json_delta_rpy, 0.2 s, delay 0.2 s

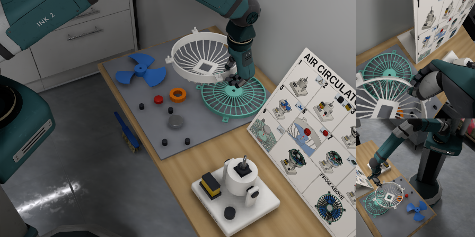R 569 -343 167, 26 54 -80, -34 -72 -60, 7, tips 15 35 124, 21 56 125, 4 58 125. Base. Camera -249 -594 926, 59 30 -75, 45 -89 -1

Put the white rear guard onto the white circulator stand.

{"arm": {"position": {"x": -25.4, "y": -28.2, "z": 14.6}, "rotation": {"roll": -0.3, "pitch": -0.1, "yaw": 7.3}, "grip": 0.00}}
